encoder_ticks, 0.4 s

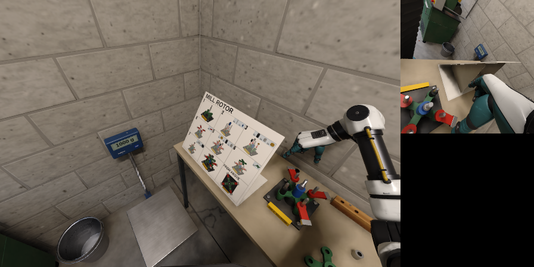R joints 32 49 89 84 -103 -62, 466 -412 223, 7 -2 -100, 28 96 0, 69, tips 16 -11 123, 15 102 125, 6 43 75, -10 40 66, -21 40 60. Torso joints 434. Base. Camera 78 -9 696, 76 -3 -65, -4 -100 0
2414,2611,3065,3008,871,1348,69,16,-11,123,15,102,125,6,43,75,-10,40,66,-21,40,60,434,0,0,2048

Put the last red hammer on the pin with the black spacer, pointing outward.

2294,2664,3095,2975,1153,1201,40,16,11,124,15,84,126,6,43,74,-10,40,66,-21,40,60,434,0,0,2048
